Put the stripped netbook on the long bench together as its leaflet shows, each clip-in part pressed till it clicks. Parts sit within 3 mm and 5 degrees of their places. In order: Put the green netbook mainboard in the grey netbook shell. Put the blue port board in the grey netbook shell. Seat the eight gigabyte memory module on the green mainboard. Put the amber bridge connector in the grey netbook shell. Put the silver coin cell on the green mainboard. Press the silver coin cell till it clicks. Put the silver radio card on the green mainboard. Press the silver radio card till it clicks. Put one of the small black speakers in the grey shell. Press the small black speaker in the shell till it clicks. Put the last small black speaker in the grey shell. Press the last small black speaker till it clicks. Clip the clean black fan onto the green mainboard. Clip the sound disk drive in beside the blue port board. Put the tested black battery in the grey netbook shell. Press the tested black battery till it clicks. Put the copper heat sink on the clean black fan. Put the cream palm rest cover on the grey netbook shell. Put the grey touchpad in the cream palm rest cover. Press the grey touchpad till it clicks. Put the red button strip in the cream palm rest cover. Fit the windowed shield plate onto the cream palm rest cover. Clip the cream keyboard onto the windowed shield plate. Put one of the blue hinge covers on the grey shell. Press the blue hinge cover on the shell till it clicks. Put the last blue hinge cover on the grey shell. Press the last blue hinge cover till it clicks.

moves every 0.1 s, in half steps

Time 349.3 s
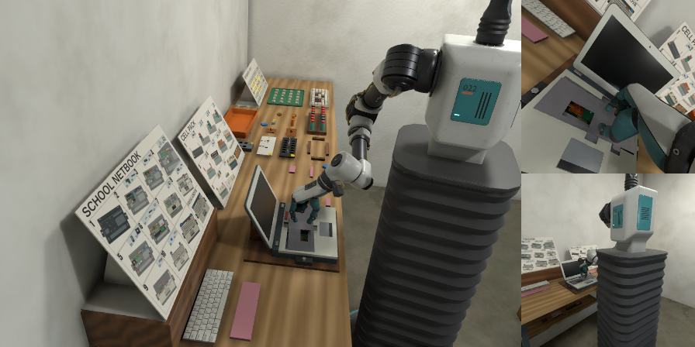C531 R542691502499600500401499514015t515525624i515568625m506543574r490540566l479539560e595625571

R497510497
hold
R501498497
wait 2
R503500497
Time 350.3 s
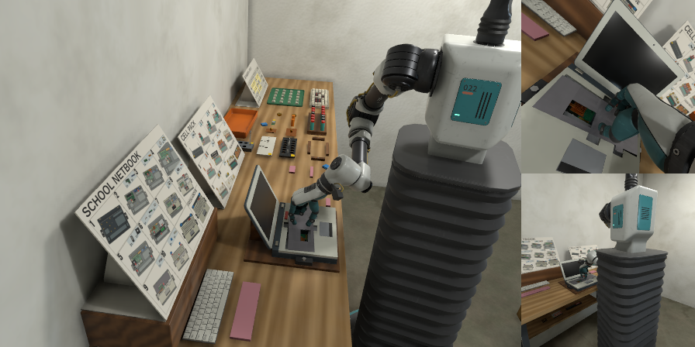C531 R542693502499600500401499513015t515526624i515568625m506543574r490540566l479539560e596626571

R499498498500500500500t500500501
R501498497
hold
hold
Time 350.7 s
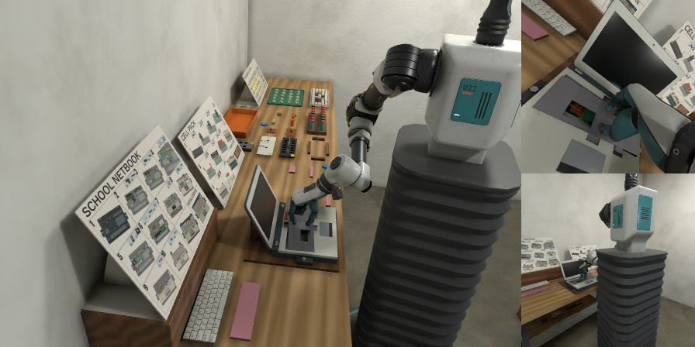C531 R541693502499600500401499513014t515526625i515568625m506543574r490540566l479539560e596626571

hold
R502500499t500499500
R504500500
R508500499
R509500497
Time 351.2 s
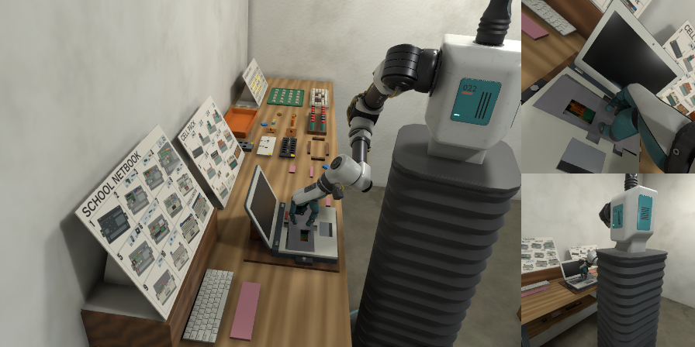C531 R542693502499600500401499513013t516527624i515568625m506543574r490540566l479539560e596625571

R508498493t499498500
R504494494t499497500
R503486497
R501476497t500499500
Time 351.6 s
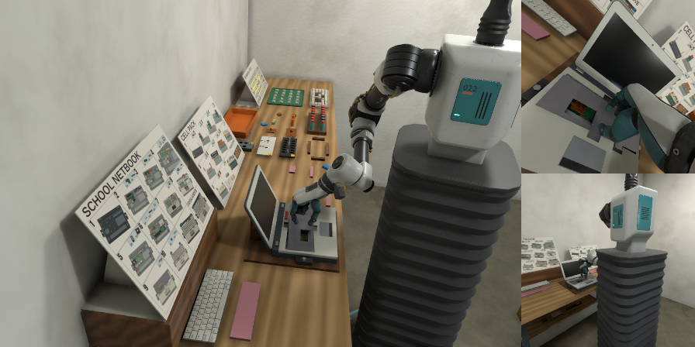C531 R543692501499600500401499513016t515524624i515568625m506543574r490540566l479539560e598626570

R501468497
R501476497t500501500
hold
R501496497
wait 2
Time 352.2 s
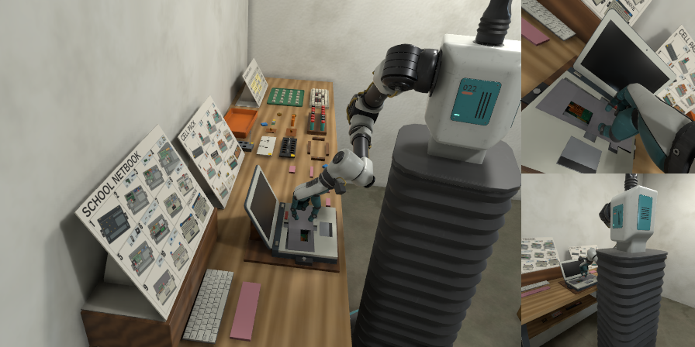C531 R543688501499600500401499513015t515525624i515568625m506543574r490540566l479539560e596624572

R499508498
R496518500
R494522500
R493518498
